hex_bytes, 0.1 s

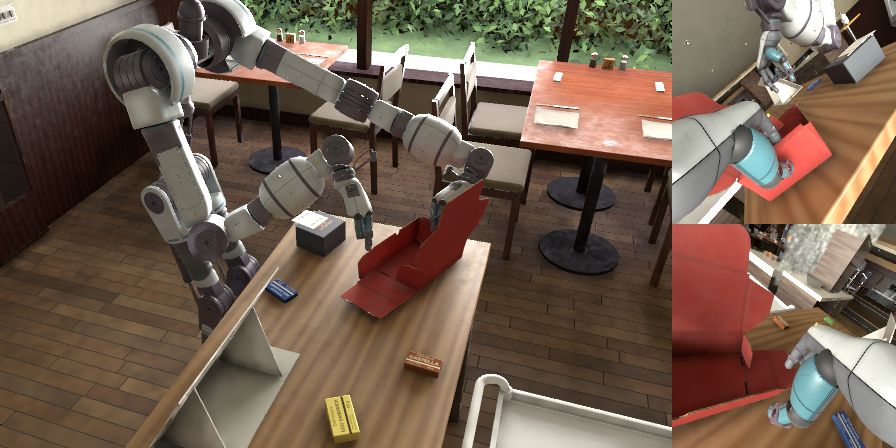R 70 972 1430, 14 99 -3, 17 -6 -98, 45, tips 22 13 152, 21 103 153, 9 55 93. L 308 1052 1572, -18 90 -39, 66 41 64, 3, tips 24 -43 152, 24 -77 154, 9 -56 78. Base. Camera 1111, -1 54 84, 100 1 0

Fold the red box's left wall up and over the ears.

80B8118068057FF7E69ED8008008008008008008008008008008077F98027F57EDFFF8008008008008008008008008007FA8327EF
